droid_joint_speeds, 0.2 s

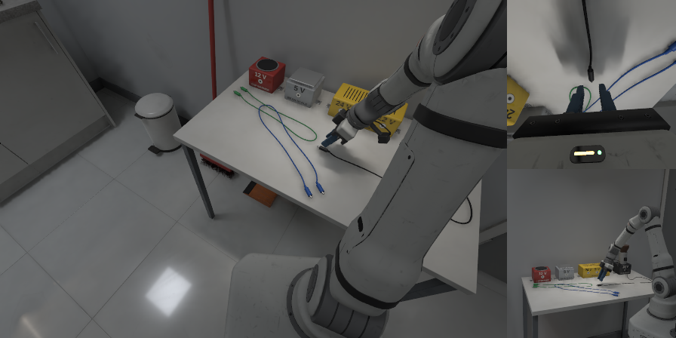R joints 17 19 120 38 42 -106, 522 -49 55, 21 36 -91, -87 50 0, 28. Torso joints 326. Camera -4 155 598, 58 4 -81, 7 -100 0

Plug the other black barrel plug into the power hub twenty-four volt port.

[0.00, 0.14, 0.06, 0.14, -0.15, -0.19, 0.75, 0.000]
